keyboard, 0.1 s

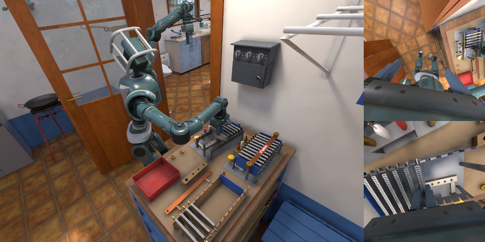R 167 671 812, 0 100 0, -83 0 -56, 8. L 29 235 1233, 0 100 0, 14 0 -99, 110. Base. Camera 1683, -5 57 82, 100 9 0

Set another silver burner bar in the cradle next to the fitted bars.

R> f1 x8
